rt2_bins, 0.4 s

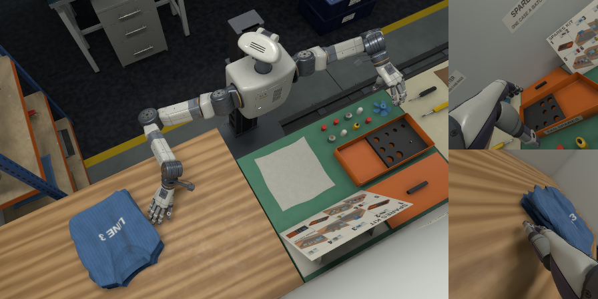R 335 -635 796, -4 3 -100, 51 -86 -4, 29, tips 55 104 74, 26 141 100, 4 153 101, -18 145 97, -39 120 89. L 437 357 1053, 34 2 -94, -94 -5 -34, 96, tips 15 12 123, 21 -105 124, 4 -107 126, -12 -107 122, -27 -101 104. Base. Camera 817 -552 2201, -39 17 -91, 47 88 -4

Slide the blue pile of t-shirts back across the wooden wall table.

0 125 105 126 124 126 129 178 128 128 128 128 128 128 128 125 131 128 128 128 128 128 128 128 128 128 128 128 128 0 128 128 128 128 128 128 128 128 128 128 128 128 128 128 128 128 128 128
